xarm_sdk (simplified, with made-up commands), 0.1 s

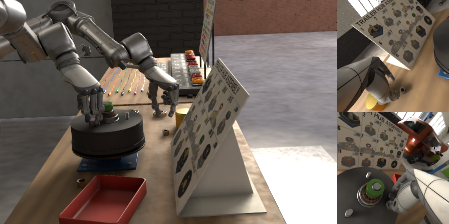R 564 -45 142, 0 2 -100, 69 -72 -1, 12, tips 15 31 134, 17 72 135, 7 47 79, -11 43 71. L 749 188 79, 0 -1 -100, -87 49 0, 17, tips 15 -27 134, 16 -74 135, 7 -47 80, -11 -43 71. Base. Camera 789 -1104 487, -2 95 -30, 100 1 -4
right.set_servo_cartesian([563.7, -45.4, 141.9, -179.3, -0.6, 43.9])
right.set_gripper_position(95)
right.move_thumb(15.4, 31.3, 134.2)
right.move_index(16.5, 71.7, 135.3)
right.move_middle(6.8, 46.6, 78.8)
right.move_ring(-10.6, 43.2, 70.7)
left.set_servo_cartesian([749.2, 187.5, 78.7, -180.0, -0.4, -119.4])
left.set_gripper_position(137)
left.move_thumb(14.8, -27.3, 133.6)
left.move_index(16.4, -73.8, 135.1)
left.move_middle(7.0, -46.7, 80.0)
left.move_ring(-10.7, -43.4, 71.0)
base.move(0.0, 0.0, 0.0)

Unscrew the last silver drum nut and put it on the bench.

right.set_servo_cartesian([563.6, -44.1, 142.4, -179.9, 0.1, 25.4])
right.set_gripper_position(58)
right.move_thumb(15.8, 33.0, 134.2)
right.move_index(16.6, 67.1, 135.0)
right.move_middle(6.8, 46.9, 80.1)
right.move_ring(-10.6, 43.2, 71.4)
left.set_servo_cartesian([749.6, 188.2, 78.4, -180.0, -0.3, -119.4])
left.set_gripper_position(138)
left.move_thumb(15.1, -27.1, 133.7)
left.move_index(16.2, -73.5, 135.1)
left.move_middle(6.9, -46.7, 80.0)
left.move_ring(-10.7, -43.1, 71.0)
